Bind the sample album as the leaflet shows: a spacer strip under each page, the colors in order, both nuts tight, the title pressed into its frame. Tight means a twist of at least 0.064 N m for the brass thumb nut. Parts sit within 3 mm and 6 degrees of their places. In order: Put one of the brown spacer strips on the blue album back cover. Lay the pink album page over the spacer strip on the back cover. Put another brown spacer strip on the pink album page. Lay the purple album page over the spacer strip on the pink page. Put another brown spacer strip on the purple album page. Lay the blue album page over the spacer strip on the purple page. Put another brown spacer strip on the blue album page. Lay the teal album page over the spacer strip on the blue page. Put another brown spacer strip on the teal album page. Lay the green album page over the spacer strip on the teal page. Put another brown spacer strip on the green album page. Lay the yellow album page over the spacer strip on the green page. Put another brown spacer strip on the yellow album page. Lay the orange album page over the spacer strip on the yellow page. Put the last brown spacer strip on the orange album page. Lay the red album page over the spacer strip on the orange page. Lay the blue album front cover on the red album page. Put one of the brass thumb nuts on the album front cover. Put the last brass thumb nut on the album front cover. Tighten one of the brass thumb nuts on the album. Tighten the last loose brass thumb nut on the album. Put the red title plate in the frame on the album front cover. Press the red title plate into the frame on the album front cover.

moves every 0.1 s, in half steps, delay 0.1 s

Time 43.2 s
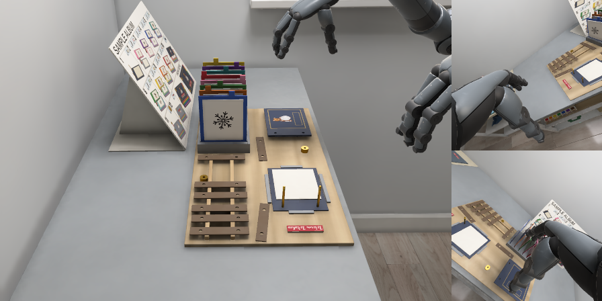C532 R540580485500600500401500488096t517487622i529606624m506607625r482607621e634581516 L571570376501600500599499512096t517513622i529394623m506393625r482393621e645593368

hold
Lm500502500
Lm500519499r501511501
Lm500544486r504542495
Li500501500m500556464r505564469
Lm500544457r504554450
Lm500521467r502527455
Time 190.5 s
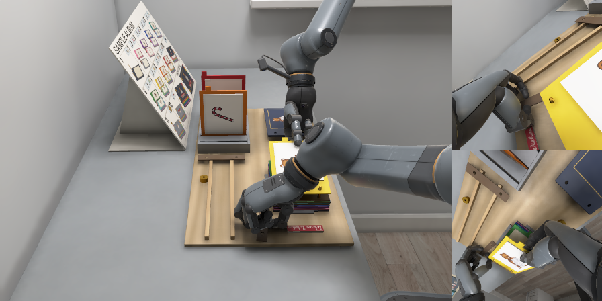C532 R535622454501524403501597524000t516539624i524555625m506555624r486543556e590534545 L514643407501600501600499506006t517470607i525440609m506456566r487459558e578557336

R500514500t501505499i500497499m500498499 L500486500t501489496i499510495
R500504500t500499500i500501500m500501500 L500478500
R502498502t500499500m500501500 L500458498t501488495i499511494m500499499r500499499
Rt500498500i500502500m500502500 L500440500498502500500t502488495
R500500504t500498500i500502500m500502500 L502428504498508500500
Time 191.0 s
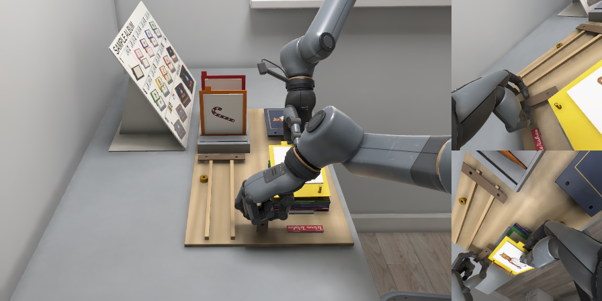C532 R535624454501524403501597524003t516537624i524557626m506557625r486543556e590536545 L514636407501600500600499505006t517470608i525440609m506455564r486457557e579554335

R499500508t500495499i501507499m500505499r500499502 L505430509500516500500e504452482
R500496516t501494500m500506500r500499505 L511458511500526500500
R502492524r500499505 L515486514500534498500
R501492528i500502500r500499505 L515500516500538498500
R499488528t500502500i500497500m500497500r500498506 L514500518500538500500
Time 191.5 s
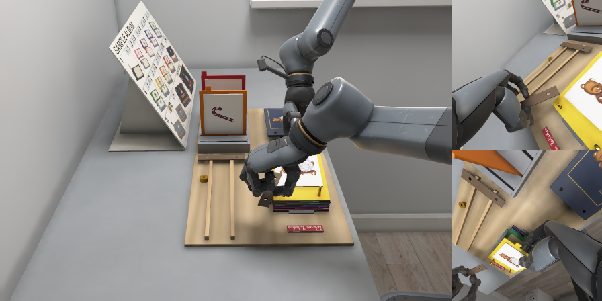C532 R535623458501524403501597524016t517531624i525563625m506563625r487542561e592535546 L517624410501600500599499483006t517470608i525440609m506455564r486457557e580545331

R500470522t500506499i500497500m500498500 L515500516500538500500
R500448516502500500500t501511497i500495498m500496498r500499501 L515498516502538500500
R495436514514500499500t500502499i500498499m500499499r500500501 L517498516502538500500
R491436513526500501500t500498500i500499500m500499500r500500501 L517500516500536500500
R487448513532498499500i500501501e493436485 L515500516500536500500
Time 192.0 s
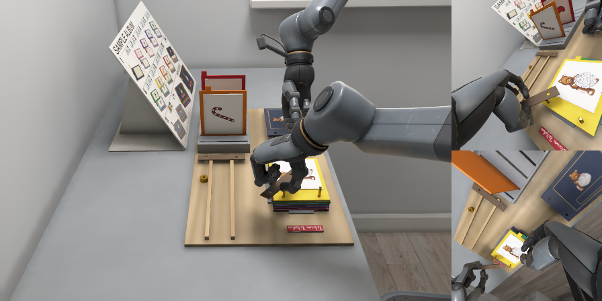C532 R534612464500531405501595531005t517538622i525559624m506560623r487540565e596529550 L521624415501600500586499450006t517470608i525440609m506455564r486457557e582542329

R485464511534498499500m500499501e484446476 L515500516500538498500
R483472508536500500500e481452472 L515500516500538498500
R485474509536500500500 L514500518500538500500
R485472509536500500500e488478483 L514498518502538500500e484466515
R487472509536500500500e477466466 L515498516502538500500
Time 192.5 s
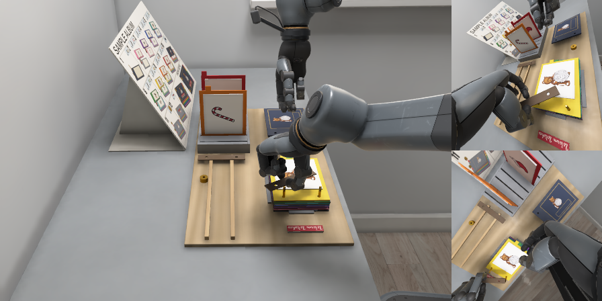C532 R530603468500560420500580560009t517534623i525560625m506559625r487540567e593514544 L525624419501600500563499423006t517470608i525440609m506455564r486457557e580537330

R485474509536500500500 L515500516500538500500
R483472506536500500500 L515500516500538500500
R485476509536500500500 L515500516500536500500
R485476509536498500500 L514500518498536498500
R481476508536498500500 L513508513498530498500
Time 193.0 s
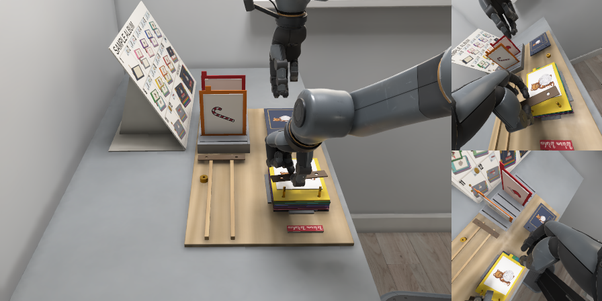C532 R526597471500583444500556583009t517534623i525560625m506559625r487540567e587506534 L528624424501600501533500406006t517470608i525440609m506455564r486457557e574526337

R475478510536500500500 L509516511500522500500
R467482511538500500500 L506514505500512500500
R459486512538500502500
R446490515536500502500e467504430 L502500498
R434494521536500502500e465514424 L502500500
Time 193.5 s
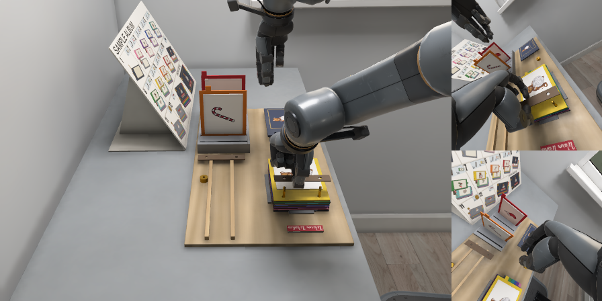C532 R516592476500597476500524597009t517534623i525560625m506559625r487540567e580503520 L530626425502600501520500402006t517470608i525440609m506455564r486457557e570524342

R419498524536500500500e462534418
R415506526534500499500e464548418
R434522519526500501500
R459530512518498502500
R481522506
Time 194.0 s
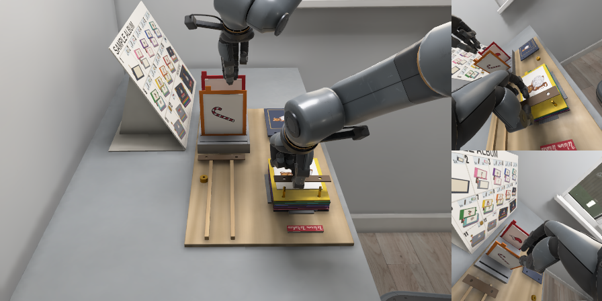C532 R497594482500600505500495600009t517534623i525560625m506559625r487540567e571512499 L530627425502600501520500402006t517470608i525440609m506455564r486457557e570524342

R496508504502500502500
hold
hold
hold
hold
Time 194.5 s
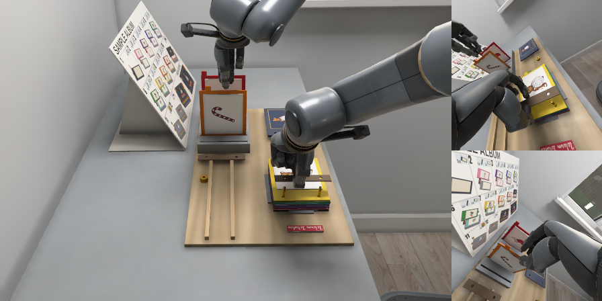C532 R496596483499600507499493600009t517534623i525560625m506559625r487540567e569516497 L530626425502600501520500402006t517470608i525440609m506455564r486457557e570524342

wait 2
R500502500 L500500498
R500508500 L501502494500500504500
R498510500 L499504490499500506500
R498510500 L501504490499500506500
R500510500502500502500 L501502490501500506500
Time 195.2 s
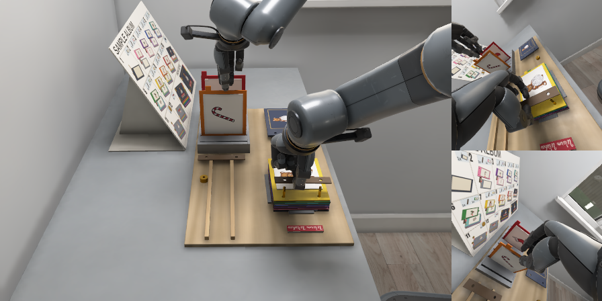C532 R496597483500600507500493600009t517534623i525560625m506559625r487540567e569517496 L530627424499600500520500402006t517470608i525440609m506455564r486457557e570523341

R500510500 L499502490501500506500
R500510500500500500500 L501504492499500506500
R500510500 L502506498
R500510500 L500504502
R500510502 L496502502
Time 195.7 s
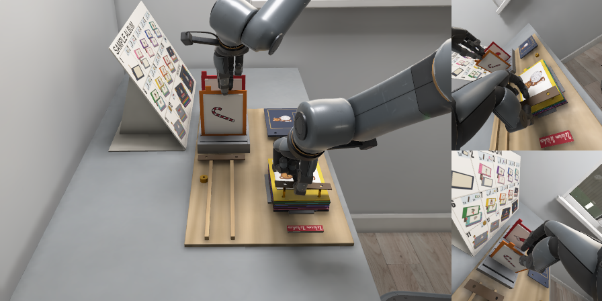C532 R495600483499600507500493600009t517534623i525560625m506559625r487540567e569519496 L530628422495600500520501402006t517470608i525440609m506455564r486457557e572524339

R502510502 L498502500
R502508500 L500502496
R500508500
R500508502 L504502498
R500508502
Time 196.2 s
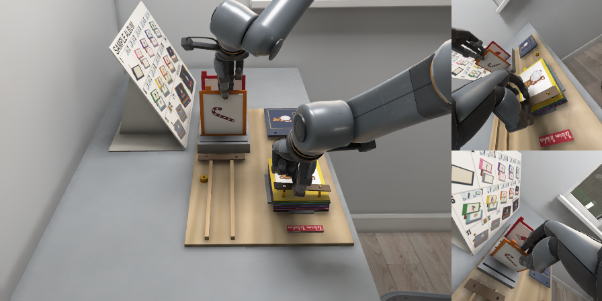C532 R495603483499600507500493600009t517534623i525560625m506559625r487540567e569520496 L530629422495600500520501402006t517470608i525440609m506455564r486457557e572525339

R500506502 L504502502
R500506500 L502502504
R500506500 L500502504
R500504500t500504500i500495500m500495500 L498500502
L496500500
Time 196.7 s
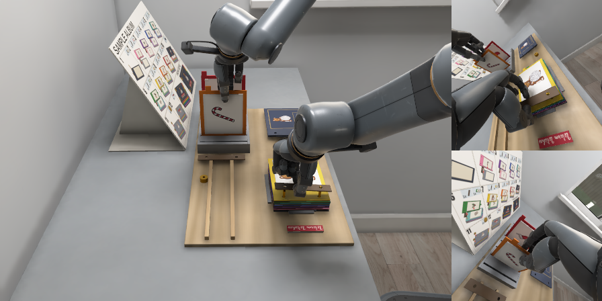C532 R495605483499600507500493600009t517534623i525560625m506559625r487540567e568522496 L530629422495600500520501402006t517470608i525440609m506455564r486457557e572525339

Ri500495500m500495500 L498502498
Ri499495500m500499500 L500502496
Rt500505498i500497499m500497498r500500499
Rt501512495i500494497m500494496r500500497 L502500498
Rt502517493i499492496m500491495 L504502500
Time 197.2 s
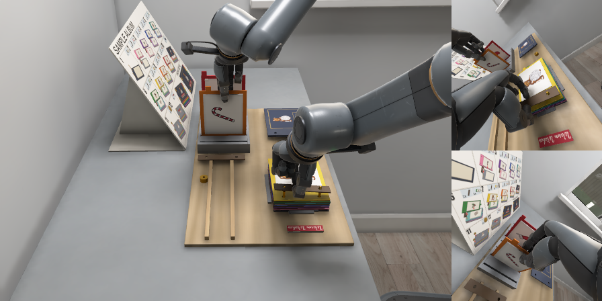C532 R495605483499600507500493600002t517537623i524555625m506555625r487540567e568522496 L530630422495600500519501402006t517470608i525440609m506455564r486457557e572525339

Rt502516494m500492496r500500497
Rr500500497 L500502500500500498500
Rr500500497 L498504502501500494500
Rr500500497 L498508502501500492500
Rr500500497 L498508500499500490500
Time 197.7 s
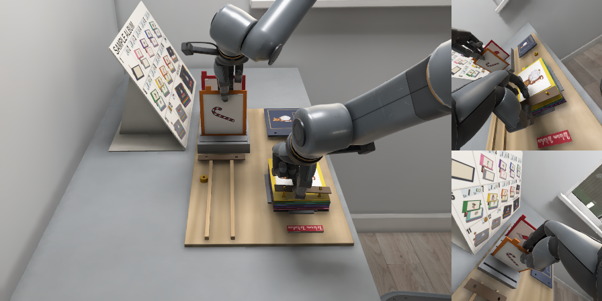C532 R495605483499600507500493600000t517539622i524555624m506555624r487540562e568522496 L530630422497600500520501402006t517470608i525440609m506455564r486457557e571525341

L500506500499500492500
Rr500501498
R502500500
hold
Rr500501499
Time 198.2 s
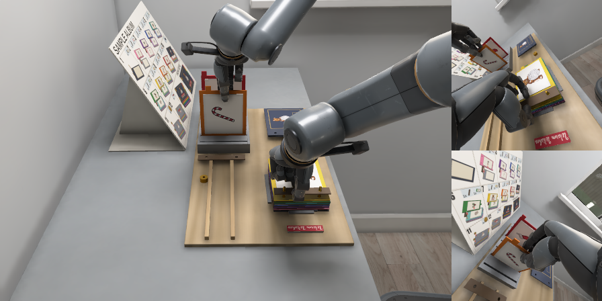C532 R495605483499600507500493600000t517539622i524555624m506555624r487541558e568522496 L530632422502600500520500402006t517470608i525440609m506455564r486457557e570526342

hold
hold
R500474500r500501499 Lt502490495i499509496
R504452500e506464505 Lt501496499i500503499
R520446500 Lt500501500i500499500
R542456498 L502498500t500502500
